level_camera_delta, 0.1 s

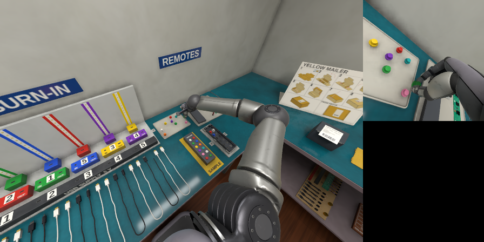R 20 525 537, 0 100 0, -32 0 95, 3, tips 13 27 105, 14 48 106, 5 37 58, -8 35 51. Base. Head -36 47. Camera 591, 0 73 68, 100 0 0

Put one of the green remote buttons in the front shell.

R560495468500500500497t501505499i501495499m500500500r500500500 B500500500
